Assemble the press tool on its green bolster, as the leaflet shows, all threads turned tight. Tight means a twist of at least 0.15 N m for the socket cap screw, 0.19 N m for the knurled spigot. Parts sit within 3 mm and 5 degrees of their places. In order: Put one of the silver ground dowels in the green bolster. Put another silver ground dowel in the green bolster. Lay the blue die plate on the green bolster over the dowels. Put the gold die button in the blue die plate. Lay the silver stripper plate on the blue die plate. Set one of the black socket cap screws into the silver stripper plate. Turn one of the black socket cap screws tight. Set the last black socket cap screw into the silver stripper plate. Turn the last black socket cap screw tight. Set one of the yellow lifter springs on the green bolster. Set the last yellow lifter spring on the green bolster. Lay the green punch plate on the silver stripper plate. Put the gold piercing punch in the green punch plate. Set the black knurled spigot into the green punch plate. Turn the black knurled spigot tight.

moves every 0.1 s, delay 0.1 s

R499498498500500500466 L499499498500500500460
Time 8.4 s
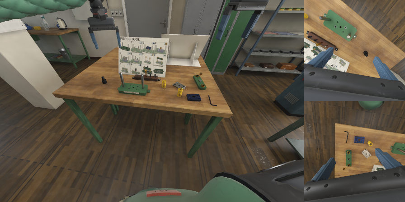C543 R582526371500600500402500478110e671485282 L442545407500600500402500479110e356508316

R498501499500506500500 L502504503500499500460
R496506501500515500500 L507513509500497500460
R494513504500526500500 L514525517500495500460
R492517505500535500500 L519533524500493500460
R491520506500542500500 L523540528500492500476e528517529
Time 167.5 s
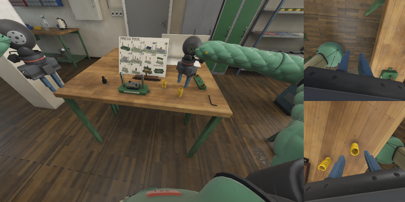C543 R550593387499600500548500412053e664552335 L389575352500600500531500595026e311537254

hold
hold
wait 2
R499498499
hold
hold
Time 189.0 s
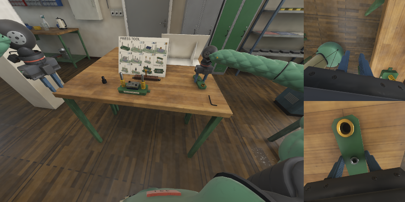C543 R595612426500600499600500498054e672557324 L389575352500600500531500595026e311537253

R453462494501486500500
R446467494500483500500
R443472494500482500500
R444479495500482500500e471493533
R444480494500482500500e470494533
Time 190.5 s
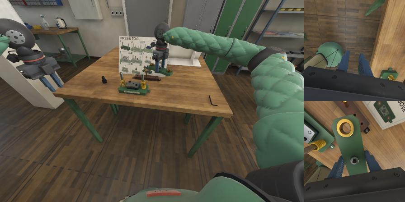C543 R513583416500600500562500579054e630546364 L389575351500600500531500595026e312537252

R446480487500482500500
R447481485500482500500
R447481482500482501500e452491518
R449483480500483501500e453494516
R451487477500483500500e454496514
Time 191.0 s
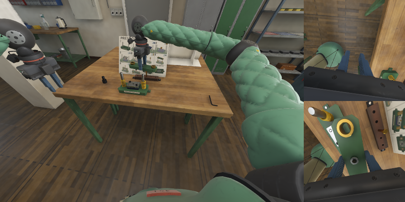C543 R485575409500600500534500594054e607542374 L389575351500600500531500595026e312537252

R460497479500486500500e461501511
R474507485500491500500e475505507
R489509493500496501500
R498503498
hold
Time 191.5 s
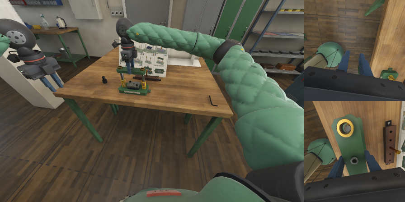C543 R470578402500600500516500599054e593542379 L390575351500600500531500595026e313537253

hold
hold
hold
hold
R503495499
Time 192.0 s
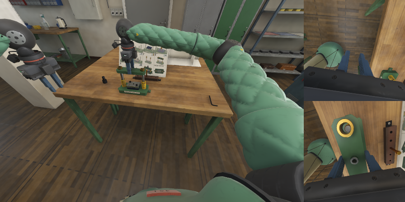C543 R470578402500600500516500599054e593542379 L390575351500600500531500595026e313537253

hold
R503495499
hold
hold
R501497499
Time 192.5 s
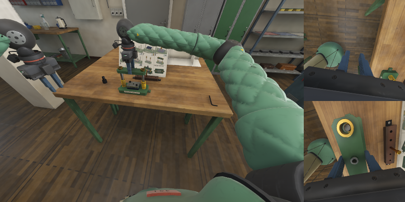C543 R470579402500600500516500599054e593542378 L390575351500600500531500595026e313537253

R501499499
R501502499
R502505499
R502510499
R501514499500499500500
